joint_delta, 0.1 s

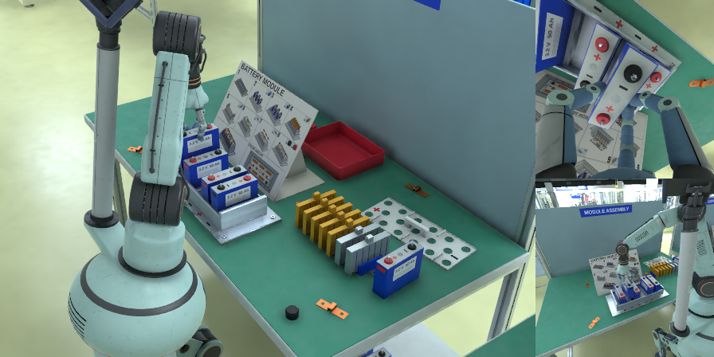R joints -56 11 108 -11 55 -28, 240 357 176, 0 0 -100, 0 100 0, 26, tips 0 -37 146, 7 11 142, -8 11 142. Torso joints 206. Base. Camera -502 -1191 1153, 45 70 -56, 84 -54 0

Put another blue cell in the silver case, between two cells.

R500503502498496503485t500540480i500474491m502475490 B500500500
